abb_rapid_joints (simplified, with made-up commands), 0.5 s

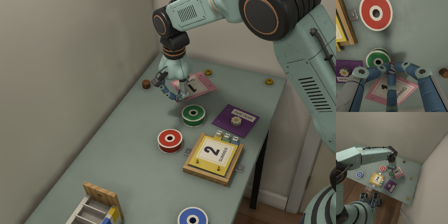R joints 46 24 93 10 56 10, 353 -368 93, 0 1 -100, 48 -88 0, 10, tips 0 -11 146, 12 7 146, -12 6 146. Torso joints 168. Base. Camera 283 425 816, 9 -70 -70, -100 -5 -8
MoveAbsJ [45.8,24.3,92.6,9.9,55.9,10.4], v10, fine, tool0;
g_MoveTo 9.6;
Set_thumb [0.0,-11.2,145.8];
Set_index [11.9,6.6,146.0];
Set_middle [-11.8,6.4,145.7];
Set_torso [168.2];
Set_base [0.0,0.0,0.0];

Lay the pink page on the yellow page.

MoveAbsJ [46.0,19.5,99.6,10.0,54.6,48.5], v80, fine, tool0;
g_MoveTo 0.0;
Set_thumb [0.0,-0.8,140.3];
Set_index [-2.8,-1.2,137.4];
Set_middle [2.0,-0.5,137.9];
